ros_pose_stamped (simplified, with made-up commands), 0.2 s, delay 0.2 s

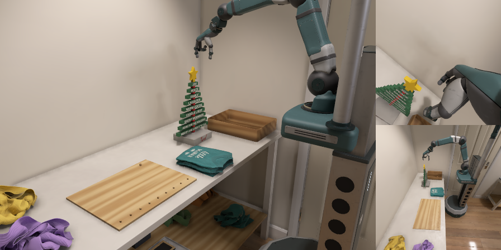R 649 -21 1186, 1 -2 -100, 100 -3 1, 44, tips 15 6 124, 15 87 125, 6 43 74. Base. Camera -277 1249 1371, 59 -73 -33, -78 -63 0
pose: {position: {x: 0.6489, y: -0.0214, z: 1.1855}, orientation: {x: 0.718, y: 0.696, z: -0.005, w: 0.010}}
gripper: {position: 0.0440}
thumb: {thumb_x: 0.0152, thumb_y: 0.0060, thumb_z: 0.1238}
index: {index_x: 0.0149, index_y: 0.0868, index_z: 0.1251}
middle: {middle_x: 0.0064, middle_y: 0.0433, middle_z: 0.0739}
base: {forward: 0.0000, left: 0.0000, turn_left: 0.000}

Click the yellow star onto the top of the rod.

pose: {position: {x: 0.6164, y: -0.1002, z: 1.1891}, orientation: {x: 0.766, y: 0.643, z: -0.009, w: 0.010}}
gripper: {position: 0.0436}
thumb: {thumb_x: 0.0152, thumb_y: 0.0061, thumb_z: 0.1238}
index: {index_x: 0.0149, index_y: 0.0870, index_z: 0.1251}
middle: {middle_x: 0.0064, middle_y: 0.0432, middle_z: 0.0737}
